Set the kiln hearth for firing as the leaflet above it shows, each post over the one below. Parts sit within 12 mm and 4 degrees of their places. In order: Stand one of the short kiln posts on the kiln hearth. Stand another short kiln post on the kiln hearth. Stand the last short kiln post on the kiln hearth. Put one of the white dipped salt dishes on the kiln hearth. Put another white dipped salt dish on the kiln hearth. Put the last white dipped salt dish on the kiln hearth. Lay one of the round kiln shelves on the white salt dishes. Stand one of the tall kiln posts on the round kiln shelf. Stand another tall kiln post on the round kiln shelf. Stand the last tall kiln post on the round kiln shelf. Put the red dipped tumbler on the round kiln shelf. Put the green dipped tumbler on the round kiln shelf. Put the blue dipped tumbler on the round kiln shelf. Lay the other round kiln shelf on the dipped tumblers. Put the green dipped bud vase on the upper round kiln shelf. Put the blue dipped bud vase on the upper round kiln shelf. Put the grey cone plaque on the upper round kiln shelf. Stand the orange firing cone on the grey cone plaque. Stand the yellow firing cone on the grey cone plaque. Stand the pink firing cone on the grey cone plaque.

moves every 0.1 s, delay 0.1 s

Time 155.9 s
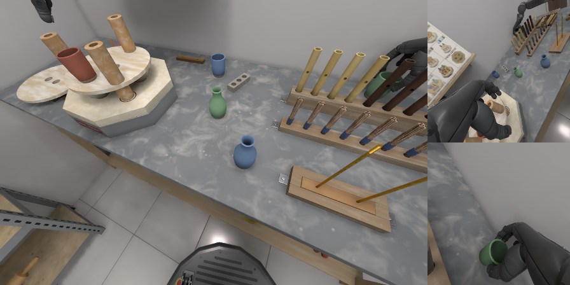C555 R620570351500600500491500600050t515511624i524577625m506575625r490540566l479539560e617531250 L426510311500600500424500435068t514495624i524412626m507411626r490460566l479461559e372518259

Rt500500501i500495500
Ri500498500
Rt500507500m500499500
Rt500512499i499498499m500497499r500500497l500500498
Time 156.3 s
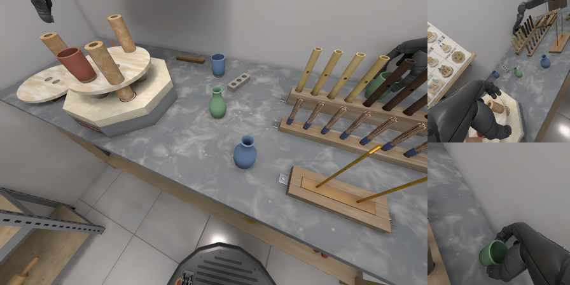C555 R620570351500600500491500600049t515510624i524573626m506575625r490540566l479539560e617531250 L426510311500600500424500435068t514495624i524412626m507411626r490460566l479461559e372518259

Rt500514499i499495499m500495499l501500497
Ri499493499r500500497
Ri499491499m500494499r500500497l501501497
Rt501511499r500500497
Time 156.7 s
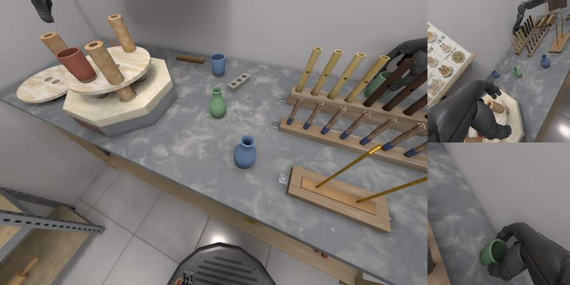C555 R620570351500600500491500600045t515514624i524574625m506574625r490540563l479539557e617531249 L426510311500600500424500435068t514495624i524412626m507411626r490460566l479461559e372518259

Rr500500497l500500498
Rt501512498i499493498r500500497l500500498
hold
R499493499r500501497l500501498
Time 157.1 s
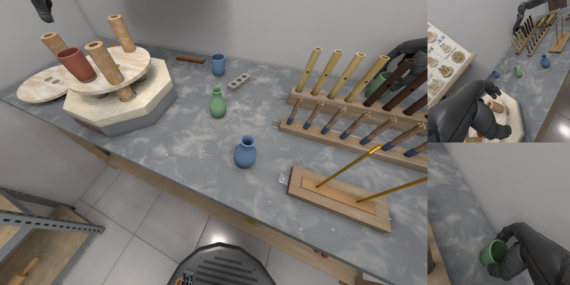C555 R620570351500600500491500600045t515513624i523572625m506573625r491540559l479540554e617531249 L426510311500600500424500435068t514495624i524412626m507411626r490460566l479461559e372518259

R499482499500499500500e496491504
R494469499500498500500e493483506
R486459500500497500500r499501499l500501499
R476451501500497500500
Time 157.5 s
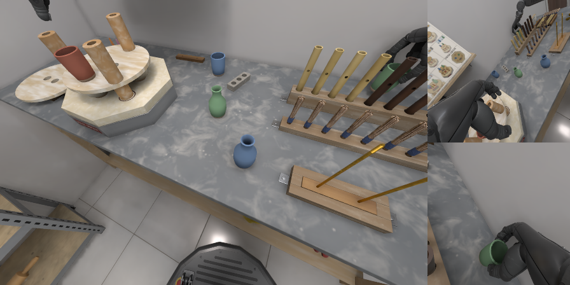C556 R618562350500600500489500599045t515513624i523572625m506573625r491541557l479541552e616527250 L426509310500600500424500435068t514495624i524412626m507411626r490460566l479461559e372518259

R469451501500496500500
R464453501500496500500t502513499i500493499r500502499l500501499
R461455500500496500500
R459457498500496500500
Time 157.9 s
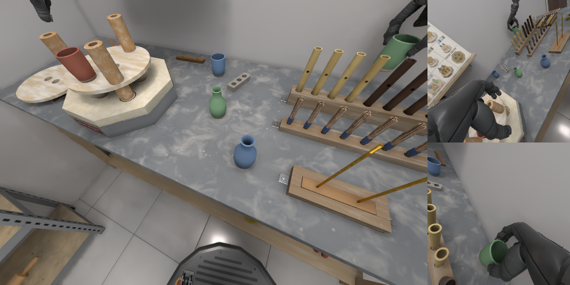C556 R606543351500600500484500599045t515513624i524573625m506573625r490542556l478542551e612519253 L426509310500600500424500435068t514495624i524412626m507411626r490460566l479461559e372518259

R457458496500496500500e482476507
R456460495500496500500
R456462493500496500500
R454465491500496500500
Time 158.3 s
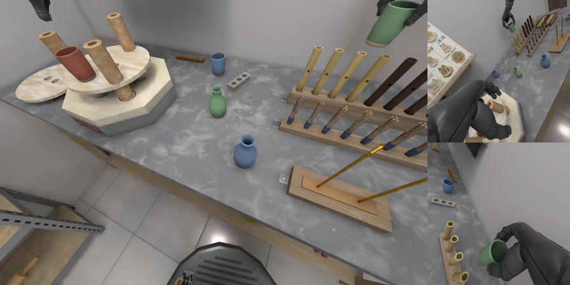C556 R589527350500600500479500598045t516513624i524573625m507573625r490543556l478542551e605510255 L426509310500600500424500435068t514495624i524412626m507411626r490460566l479461559e372518259

R452467488500496500500
R451472484500495500500
R450476480500495501500e489483498
R449482477500495501500
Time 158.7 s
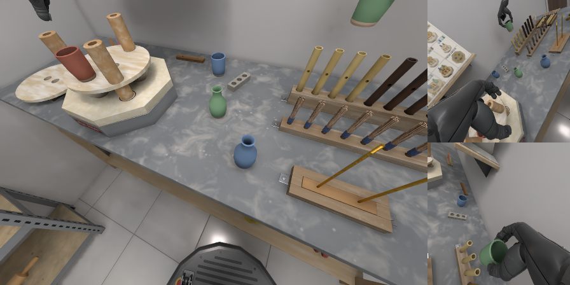C556 R572516346501600500474500596045t516513624i524573625m507573625r490543556l478542551e600503256 L426509310500600500424500435068t514495624i524412626m507411626r490460566l479461559e372518259

R449489474500496500500
R450498472500495500500 L501499499
R451504470500495501500e499494496
R452509471500495501500e498494497
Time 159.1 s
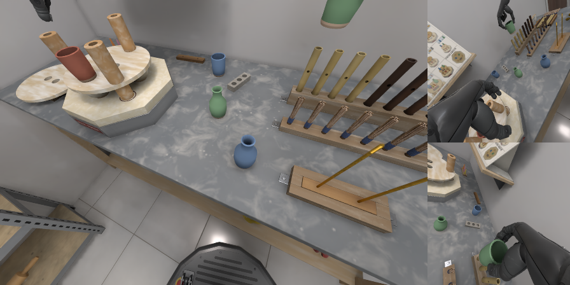C556 R549513334501600500467500594045t516513624i524573625m507573625r490543556l478542551e598498254 L426509310500600500424500435068t514495624i524412626m507411626r490460566l479461559e373518259

R452513472499495501500e496495500
R451516474500495500500
R454517477500496500500
R460517481500496500500
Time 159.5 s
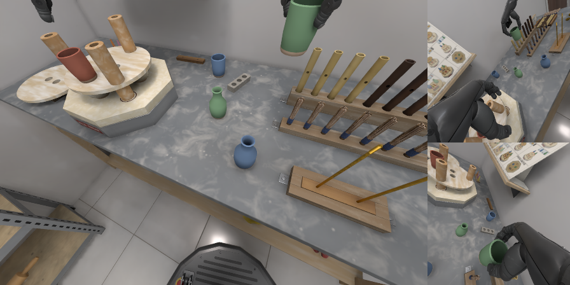C555 R529519324501600500460500592045t516513624i524573625m507573625r490543556l478542551e597497253 L427510311500600500424500435068t514495624i524412626m507411626r490460566l479461559e373518259

R469513487499496501500
R480507492500496501500
R491502495
hold
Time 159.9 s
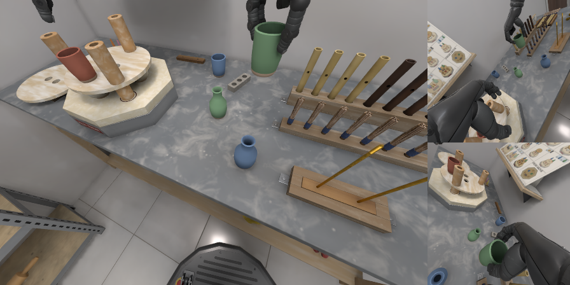C556 R518524319500600500456500590045t516513624i524573625m507573625r490543556l478542551e593496256 L427510311500600500424500435068t514495624i524412626m507411626r490460566l479461559e373518259

hold
hold
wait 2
R502499499
hold
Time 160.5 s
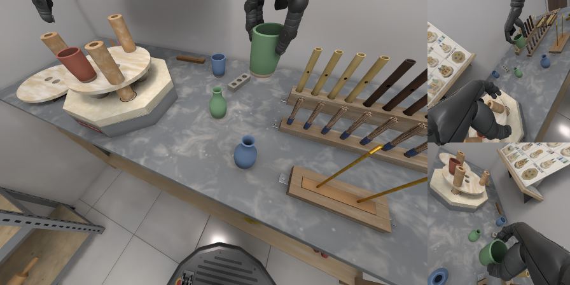C555 R518524319500600500456500590045t516513624i524573625m507573625r490543556l478542551e593497256 L427510311500600500424500435068t514495624i524412626m507411626r490460566l479461559e373518259

hold
hold
hold
B500504499
B501510497
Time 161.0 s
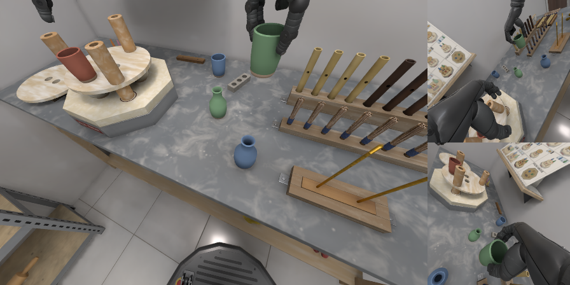C555 R518524319500600500456500590045t516513624i524573625m507573625r490543556l478542551e594497256 L427510311500600500424500435068t514495624i524412626m507411626r490460566l479461559e373518259

B503519494
B504526492
B504534490
B505540489
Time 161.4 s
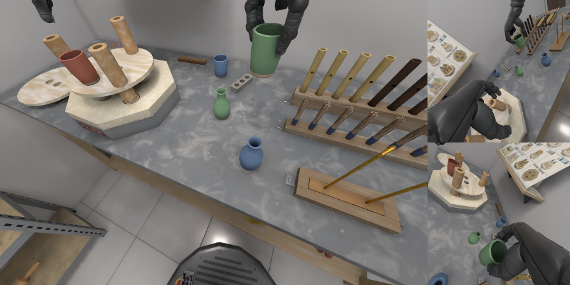C555 R518524319500600500456500590045t516513624i524573625m507573625r490543556l478542551e593497257 L426509311499600500424500435068t514495624i524412626m507411626r490460566l479461559e372518259

B506546487
R500498499 B507551485
B508556484
B509561482
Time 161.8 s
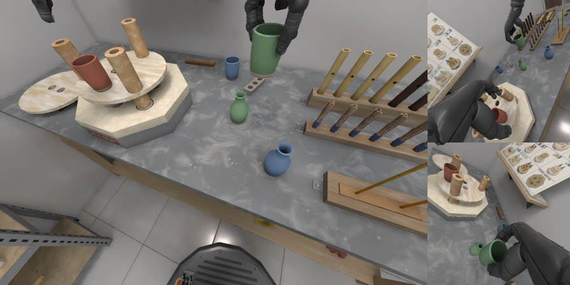C555 R518524319500600500456500590045t516513624i524573625m507573625r490543556l478542551e591497257 L426509311500600500424500435068t514495624i524412626m507411626r490460566l479461559e370518261

B509563481
B509566481
B509567481
B510568480
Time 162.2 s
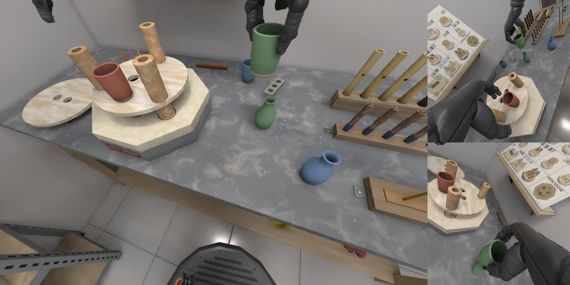C555 R518524319500600500456500590045t516513624i524573625m507573625r490543556l478542551e590497257 L427510311500600500424500435068t514495624i524412626m507411626r490460566l479461559e369518261

B510566480
B509565481
B509563482
B509561482
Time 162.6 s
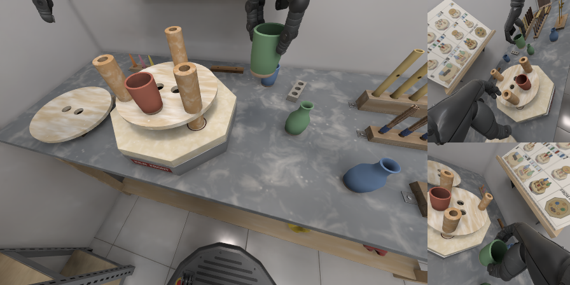C556 R518524319500600500456500590045t516513624i524573625m507573625r490543556l478542551e594497256 L427510311500600500424500435068t514495624i524412626m507411626r490460566l479461559e373518259

B508558483
B507553485
B506547487
B505541488
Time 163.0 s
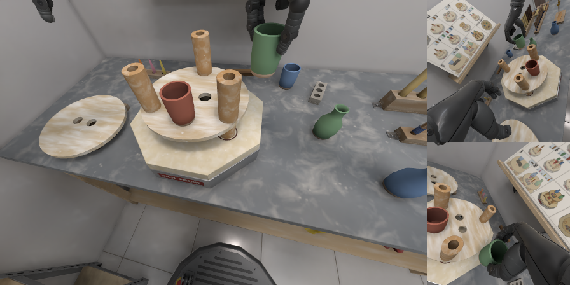C556 R518524319500600500456500590045t516513624i524573625m507573625r490543556l478542551e594497256 L427510311500600500424500435068t514495624i524412626m507411626r490460566l479461559e373518259

B505535489
B504527492
B503520494
B501513496
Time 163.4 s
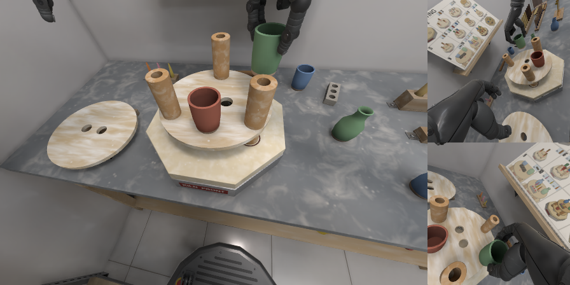C556 R519524319500600500456500590045t516513624i524573625m507573625r490543556l478542551e594497256 L427510311500600500424500435068t514495624i524412626m507411626r490460566l479461559e373518259

hold
hold
hold
hold
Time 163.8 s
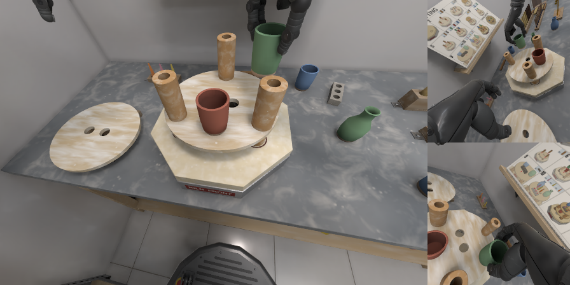C556 R519524319500600500456500590045t516513624i524573625m507573625r490543556l478542551e595497256 L427510311500600500424500435068t514495624i524412626m507411626r490460566l479461559e373518259

hold
hold
hold
hold
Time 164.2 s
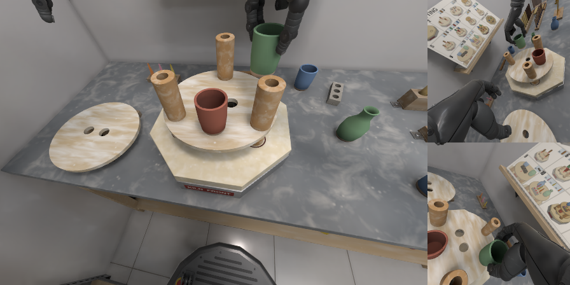C556 R518524319500600500456500590045t516513624i524573625m507573625r490543556l478542551e594497256 L427510311500600500424500435068t514495624i524412626m507411626r490460566l479461559e373518259

R495491500500499500500
R486482502500498500500
R473474504500496500500 L500499499
R464473505500496500500
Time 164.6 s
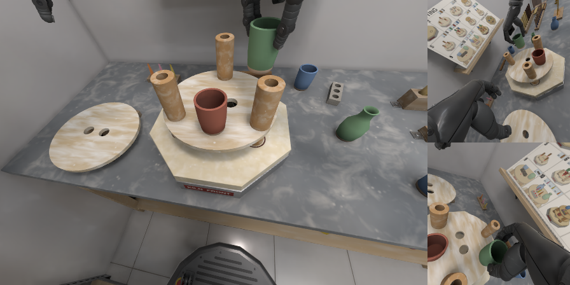C555 R515521320500600500454500589045t516513624i524573625m507573625r490543556l478542551e590495257 L427510311500600500424500435068t514495624i524412626m507411626r490460566l479461559e372518259

R455477507500496500500e455488514
R451485508501496500500e453491514
R451504508501495501500e459499515
R456523507500495501500
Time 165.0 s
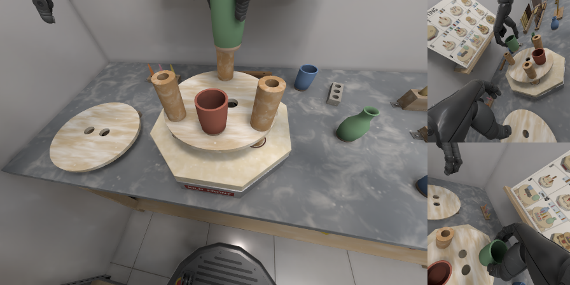C555 R499513323500600500449501586045t516513624i524573625m507573625r490543556l478542551e574491263 L427510311500600500424500435068t514495624i524412626m507411626r490460566l479461559e373519259

R469538506500496501500
R479541503501497501500
R490538500501497500500
R495529499e502510506
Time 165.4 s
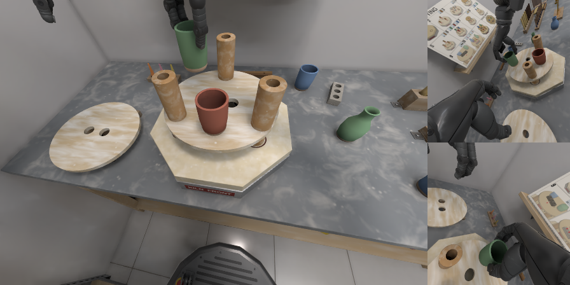C556 R485525325500600500444500583045t516513624i524573625m507573625r490543556l478542551e566495268 L427510311500600500424500435068t514495624i524412626m507411626r490460566l479461559e373518259

R499516499
hold
hold
hold
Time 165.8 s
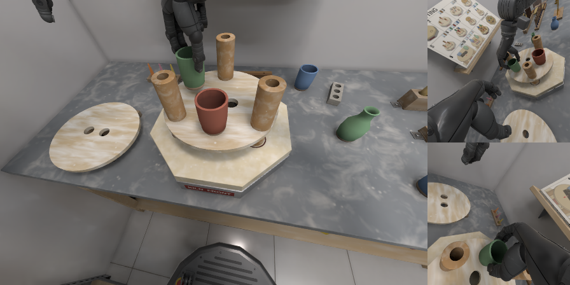C556 R483534326500600500443500582045t516513624i524573625m507573625r490543556l478542551e567498270 L427510311500600500424500435068t514495624i524412626m507411626r490460566l479461559e373518259

R501502500
R501506500
R501508500
R501507499
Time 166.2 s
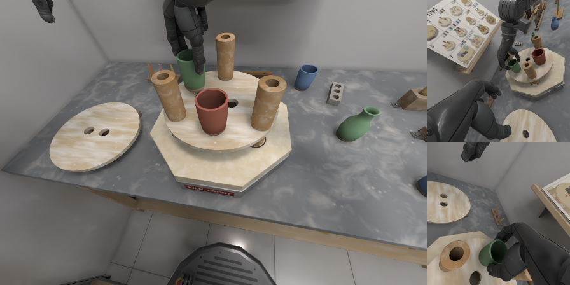C556 R483535326500600500443500582045t516513624i524573625m507573625r490543556l478542551e567499270 L427510311500600500424500435068t514495624i524412626m507411626r490460566l479461559e373518259

R501504499
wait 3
Rt500506499i499496499m500497499
Rt500501500i500499500m500499500
R501499499t500499500i500501500m500501500
Rt500499500i500502500m500502500
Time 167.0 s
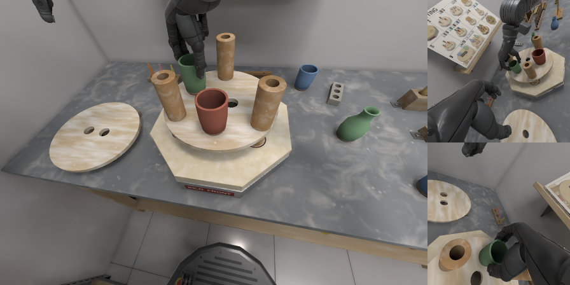C556 R483537326500600500443500582046t515512624i524573625m507573625r490543556l478542551e567500271 L427510311500600500424500435068t514495624i524412626m507411626r490460566l479461559e373518259

Rt500498500i500503500m500503500
Rt500498500i500503500m500503500
Rt500493500i500511500m500510500r500499504l501498502
Rt500489500i500516500m500515500l500499503
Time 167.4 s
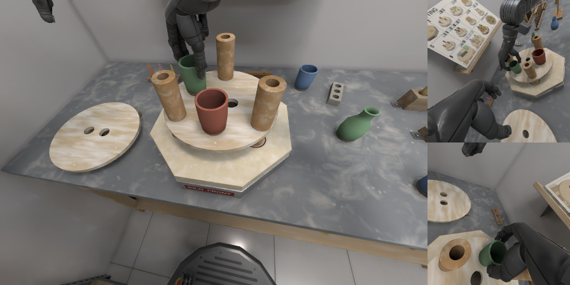C555 R483537326500600500443500582051t515510624i524576625m507576625r490543556l478542551e568500271 L427510311500600500424500435068t514495624i524412626m507411626r490460566l479461559e373518259

Rt500491500m500514500r500498507l501498506
Rt500496500i499508500r500500504l500499504
Rr500501503
Rr500500502l500500502
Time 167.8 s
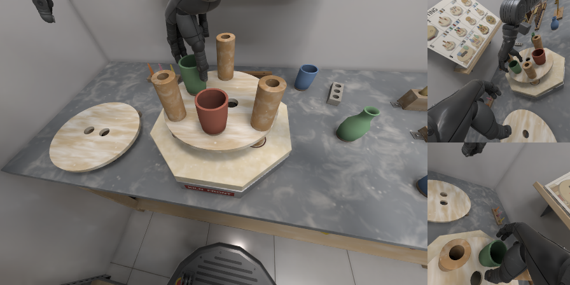C556 R483537326500600500443500582076t515500624i524591625m507592625r490541562l479540556e568500271 L427510311500600500424500435068t514495624i524412626m507411626r490460566l479461559e373518259

hold
Rl500500502
R501494498r500499501
R501485498r500499501
R504476497r500499501
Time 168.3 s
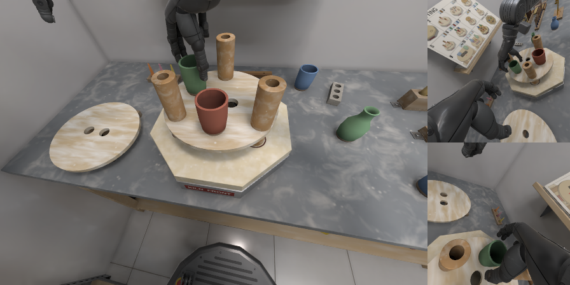C556 R483536326500600500443500582077t515501624i523593625m507592625r490541565l478540559e567500271 L427510311500600500424500435068t514495624i524412626m507411626r490460566l479461559e373518259

R509470494r500500501l501499501
R521471489r500500501e514490489
R536475483e529491484
R547482479e540496482
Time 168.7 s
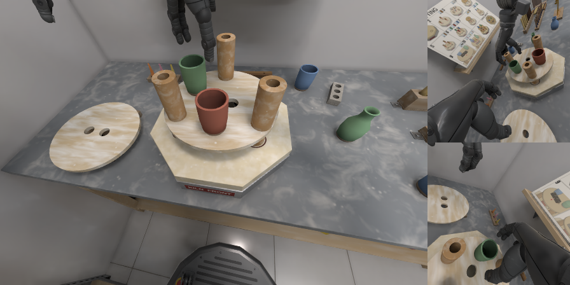C556 R489526323500600500443500582077t515501624i523593625m507592625r490540566l479539560e569496268 L427510311500600500424500435068t514495624i524412626m507411626r490460566l479461559e373518259

R552487479e544501481
R552492480500499500500e544505480
R553497482e544509479
R554502485e542513479
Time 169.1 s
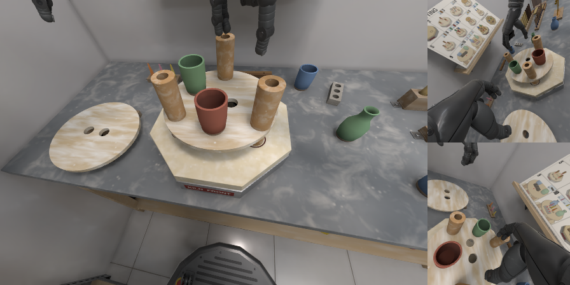C556 R509521316500600501442499582077t515501624i523593625m507592625r490540566l479539560e587496260 L427510311500600500424500435068t514495624i524412626m507411626r490460566l479461559e373518259

R555505490e540517479
R555510495e536520481
R554514501e532522483
R552517508e526521486
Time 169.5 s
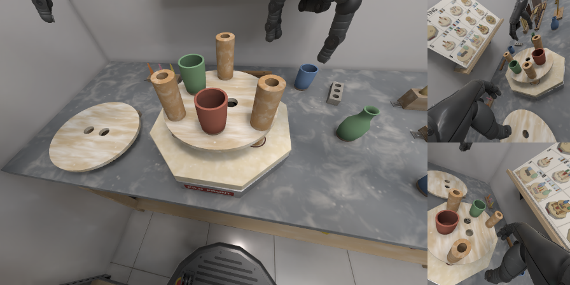C556 R528524313500600500442499582077t515501624i523593625m507592625r490540566l479539560e604502251 L427510311500600500424500435068t514495624i524412626m507411626r490460566l479461559e373518259

R549521515
R545523523
R539525528
R535526533
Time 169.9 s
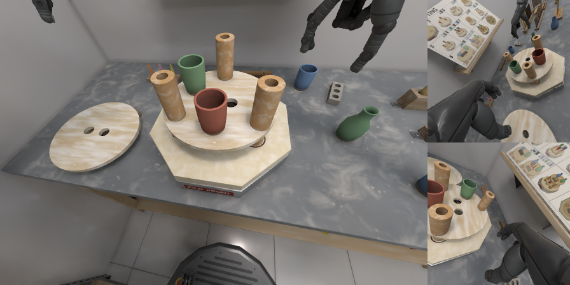C555 R547532319500600500442500582077t515501624i523593625m507592625r490540566l479539560e613511247 L426510311500600500424500435068t514495624i524412626m507411626r490460566l479461559e372518259

R530526537e498516512
R526526540e493513516
R523526543e488513521
R519526544e483514527
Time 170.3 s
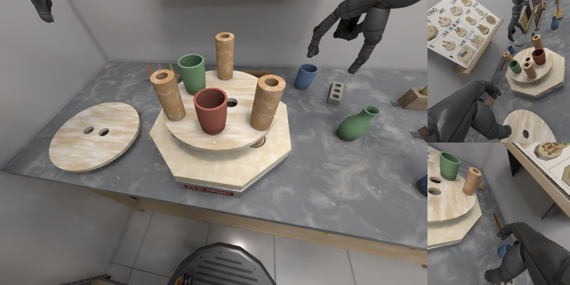C556 R560544336500600500442500581077t515501624i523593625m507592625r490540566l479539560e613517251 L426509311500600500424500435068t514495624i524412626m507411626r490460566l479461559e372518259

R516524545e478514529
R513524545e473514531
R510521544e468512532
R507518538e466511530
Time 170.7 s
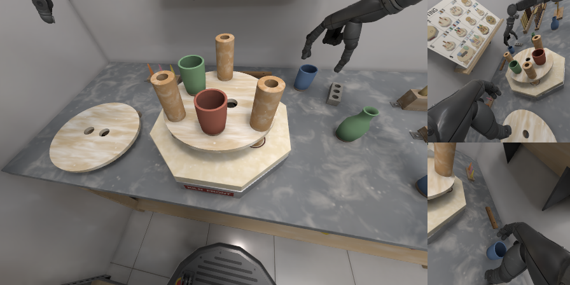C555 R567555355500600499442500581077t515501624i523593625m507592625r490540566l479539560e604523262 L426510311500600500424500435068t514495624i524412626m507411626r490460566l479461559e372519259

R505514532501500500500
R502507520
R501502508
hold
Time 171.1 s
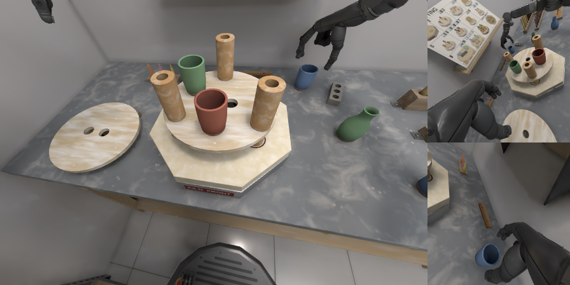C556 R568560365499600499442500581077t515501624i523593625m507592625r490540566l479539560e592527272 L426510311500600500424500435068t514495624i524412626m507411626r490460566l479461559e372518259

hold
R500499498
hold
hold
hold
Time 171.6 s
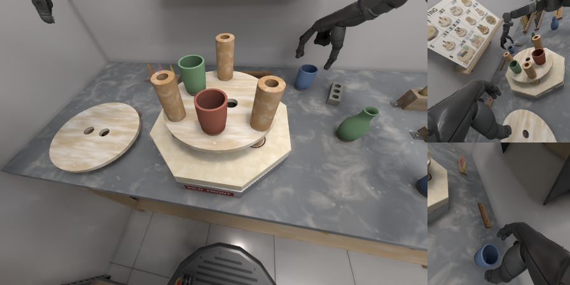C555 R568560366500600500442500581077t515501624i523593625m507592625r490540566l479539560e592527272 L426510311500600500424500435068t514495624i524412626m507411626r490460566l479461559e372519259

hold
hold
R499499498
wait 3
R502505498t500503500i500498500m500497500
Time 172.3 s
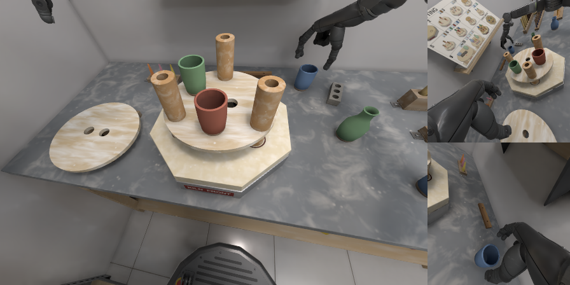C555 R568560366500600500442500581077t515501624i523593625m507592625r490540566l479539560e592527272 L426510311500600500424500435068t514495624i524412626m507411626r490460566l479461559e372518259

R502511498t500505500i500495500m500495500
R502517499t500505500m500495500
R501518499t500505500i500495500m500495500
R501517499t500505500i500495500m500495500
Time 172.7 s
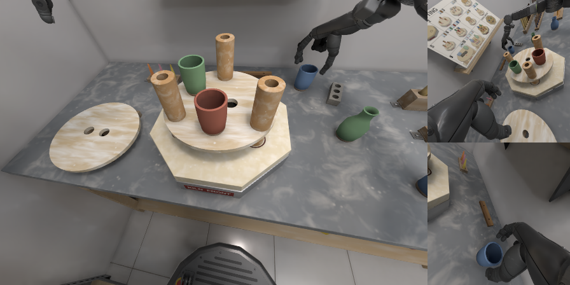C555 R568565366500600500442500581068t515505624i523588625m507588625r490540566l479539560e593529272 L426510311500600500424500435068t514495624i524412626m507411626r490460566l479461559e372518259

R501514498t500505500i500495500m500495500
R500509498t499505500i500495500m500495500
Rt499505500i500495500m500495500
Rt500504500i500495500m500495500
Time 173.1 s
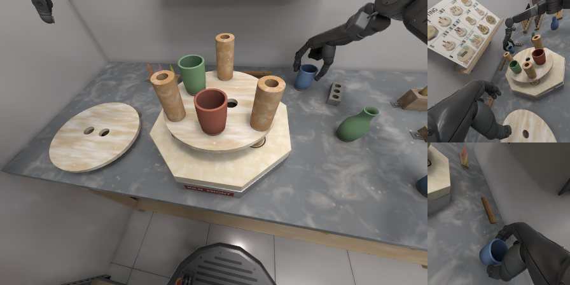C555 R568570366500600500442500581057t515510624i523583625m507582625r490540566l479539560e594532272 L426510311500600500424500435068t514495624i524412626m507411626r490460566l479461559e372518259

Rt500504500i500495500m500495500
Rt500504500i500495500m500495500
Rt500504500i500495500m500495500
Rt500501500i500499500m500499500
Rt501506499i500498499m500499499r500500499l500500499
Rt501511499i500497499m500497499r500500497l500500497
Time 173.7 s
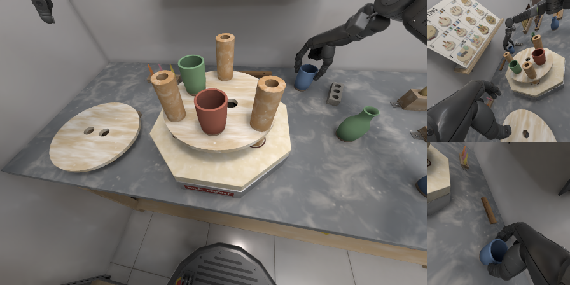C555 R568570366500600500442500581047t515514624i524576625m507576625r490540566l479539560e595533272 L426510311500600500424500435068t514495624i524412626m507411626r490460566l479461559e372519259

Rt501512499i500495500m500495499l501500497
Ri499495500r500500497
Rt500512499i499493500m499493499r500500497l501501497
Ri499493499
Rr500500497
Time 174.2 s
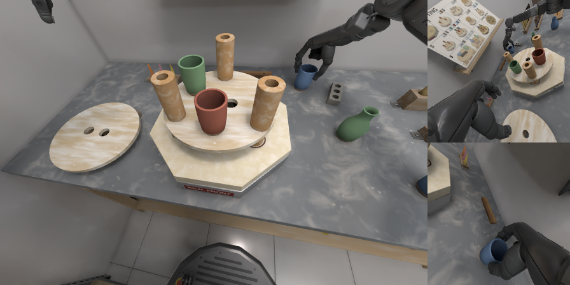C555 R568570366500600500442500581045t515516624i524576626m506576625r490540562l479539556e595533272 L426510311500600500424500435068t514495624i524412626m507411626r490460566l479461559e372519259

Rt501512498r500500497l500500498
hold
R501497498r500501497l500500498
R500489496500498500500
R500479492500495500500
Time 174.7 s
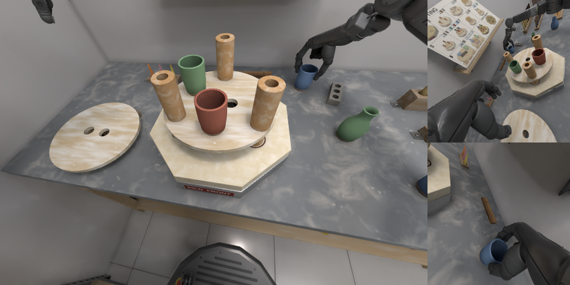C555 R568570366500600500442500581045t515515624i523575626m506575625r491541558l479540553e595532272 L426510311500600500424500435068t514495624i524412626m507411626r490460566l479461559e372518259

R498471480500492500500r499501499l500501499e509486491
R496468467500489500500e520486482
R493468457500488500500e526487477
R489468453500487500500m501494499r500501499l500501499e525490475
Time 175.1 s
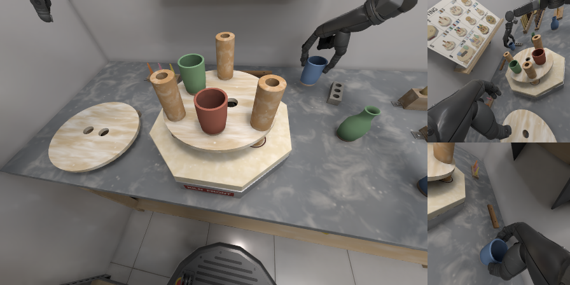C556 R567560359500600500434500575045t515515624i523575626m506575625r490541557l479541552e599527268 L426509310500600500424500435068t514495624i524412626m507411626r490460566l479461559e372518258

R485470452500488500500e521490479
R482471453500488500500e517491481
R477471454499488501500e512492485
R473471457499488501500e507489488
